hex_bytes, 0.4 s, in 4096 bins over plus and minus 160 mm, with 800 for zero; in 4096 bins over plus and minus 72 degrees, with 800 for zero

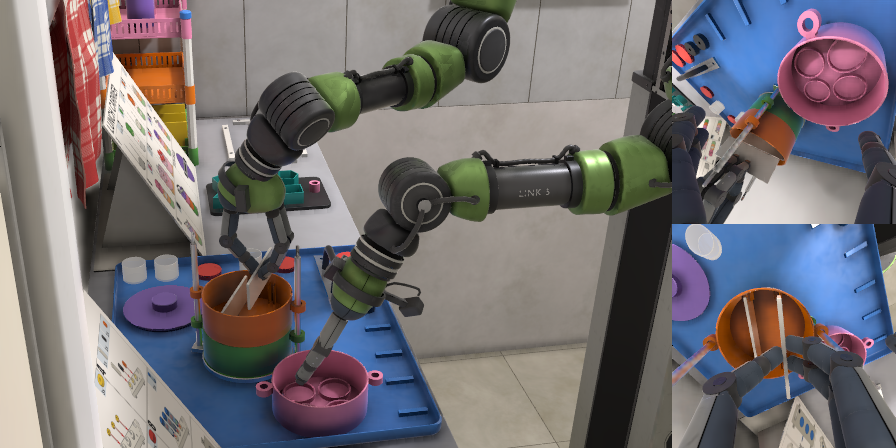R -95 602 1064, 7 100 -2, 97 -8 -21, 0, tips 0 -8 145, 12 8 146, -12 8 146. L -3 633 971, -36 80 48, -31 38 -87, 126, tips 0 84 140, 12 -83 141, -12 -83 141. Base. Camera 761, 1 45 89, 100 -2 0

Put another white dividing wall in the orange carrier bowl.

800800800800800800FFF8008008008008008008008008008838DE8DD6FCA5BA29000800800800800800800800800800800800800
